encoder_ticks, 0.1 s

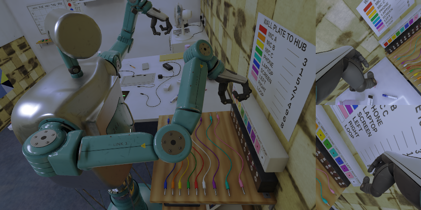R joints 84 -3 -56 80 24 -109 40, 561 7 366, 11 -27 -96, 99 15 7, 7, tips 18 31 106, 18 63 107, 6 44 74. L joints -3 84 68 116 96 -112 22, 300 458 490, 0 0 -100, -100 0 0, 7, tips 18 -31 107, 18 -63 108, 6 -43 74. Torso joints 356. Base. Camera 395 -504 778, -16 78 -60, 99 8 -15
3005,2009,1410,2961,2320,808,2509,7,18,31,106,18,63,107,6,44,74,2013,3003,2824,3368,3145,773,2300,7,18,-31,107,18,-63,108,6,-43,74,356,0,0,2048

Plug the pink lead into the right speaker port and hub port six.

2880,2031,1408,3038,2193,813,2431,8,18,30,106,18,63,107,6,44,74,2014,3004,2824,3368,3146,772,2301,7,18,-31,107,18,-63,108,6,-43,74,356,0,0,2048
